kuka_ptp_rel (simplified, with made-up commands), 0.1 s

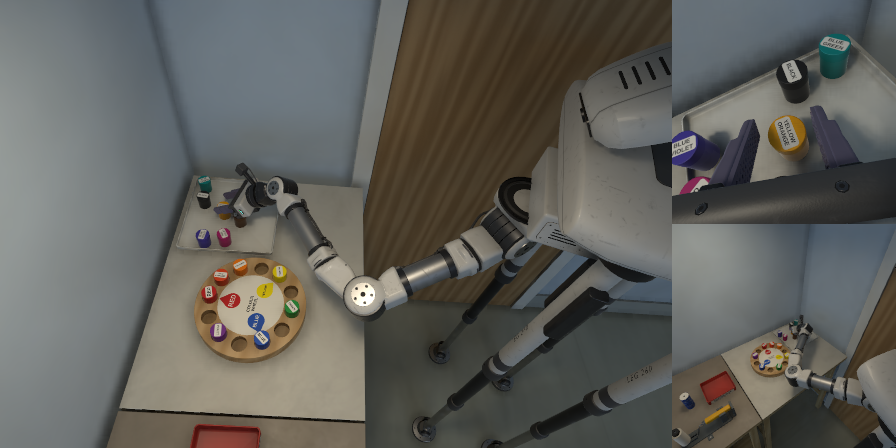R joints -47 70 84 89 -28 -57 127, 976 22 64, 82 4 -57, 4 -100 -2, 49. Torso joints 630. Base. Camera 483 683 1029, 14 -59 -80, -94 -33 8

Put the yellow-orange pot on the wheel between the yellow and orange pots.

PTP_REL {A1 0.07, A2 -0.33, A3 0.20, A4 -0.28, A5 0.38, A6 0.31, A7 -0.11}
